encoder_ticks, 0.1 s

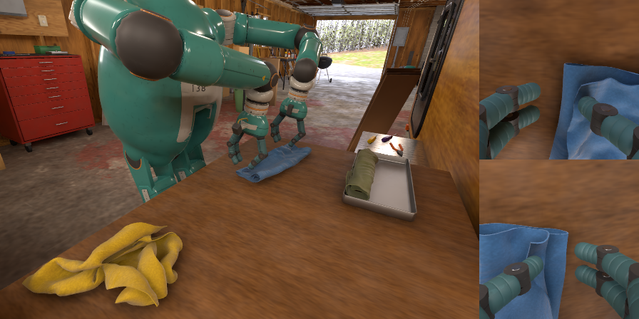R joints 80 42 -82 112 85 -80 -94, 326 -67 837, -16 0 -99, -99 1 16, 28, tips 0 -23 146, 12 22 147, -12 22 147. L joints 80 57 -85 114 -91 76 72, 351 161 840, -17 0 -99, 99 -1 -17, 34, tips 0 26 146, 12 -25 147, -12 -25 147. Torso joints 482. Base. Camera 653 -637 1138, -47 78 -41, 85 53 3
2954,2525,1118,3323,3014,1137,983,28,0,-23,146,12,22,147,-12,22,147,2956,2697,1082,3343,1007,2909,2867,34,0,26,146,12,-25,147,-12,-25,147,482,0,0,2048

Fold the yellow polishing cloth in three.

2954,2515,1119,3318,3023,1133,986,28,0,-23,146,12,22,147,-12,22,147,2955,2698,1082,3344,1007,2909,2867,34,0,26,146,12,-26,147,-12,-25,147,482,0,0,2048
